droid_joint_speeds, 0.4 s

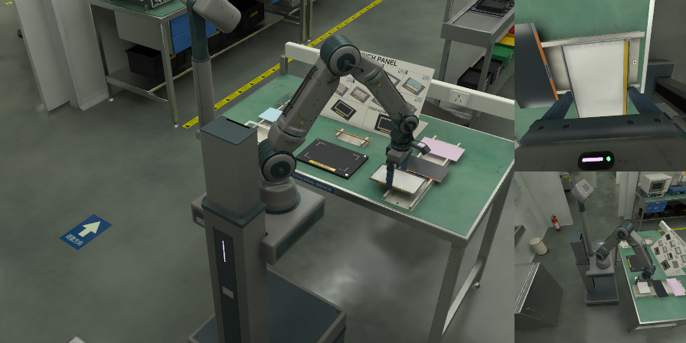R joints 38 25 0 118 0 36 51, 403 -267 56, 0 0 -100, -100 -3 1, 105. Torso joints 462. Base. Camera -1066 -863 1218, 62 51 -60, 62 -78 -3

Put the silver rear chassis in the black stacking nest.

[-0.45, -0.24, 0.02, 0.29, -0.01, -0.05, 0.48, 0.08, 0.000, 0.000, 0.000, 0.000]
